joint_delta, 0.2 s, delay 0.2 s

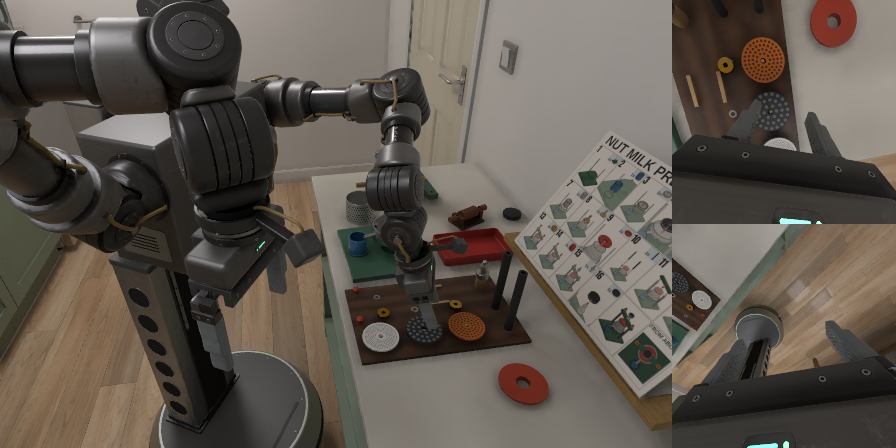R joints -17 142 34 109 -77 48 139, 422 -387 398, 0 0 -100, 0 -100 0, 110. L joints 103 -6 -112 84 -71 -4 10, 575 -7 107, 33 5 -94, 16 -99 0, 62. Torso joints 697. Base. Camera 647 -684 768, -31 76 -56, 93 37 -2

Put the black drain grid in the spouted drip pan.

R499497500503502497503500 L463516494387509673427532 T502 B500500500
